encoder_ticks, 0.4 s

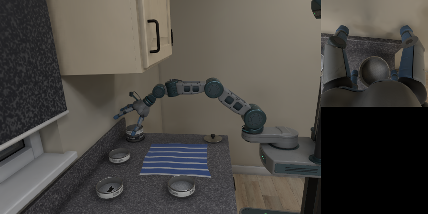R joints -7 1 44 54 -1 33 135, 914 93 111, 74 9 -66, -38 -75 -53, 160, tips 0 -93 158, 93 0 158, 0 94 158, -94 0 158. Torso joints 532. Base. Camera 415 1273 572, 23 -93 -29, -97 -23 -6
1971,2061,2553,2663,2036,2423,3586,160,0,-93,158,93,0,158,0,94,158,-94,0,158,532,0,0,2048

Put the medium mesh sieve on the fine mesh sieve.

1971,2061,2535,2675,2035,2428,3586,160,0,-93,157,94,0,158,0,93,158,-93,0,158,532,0,0,2048
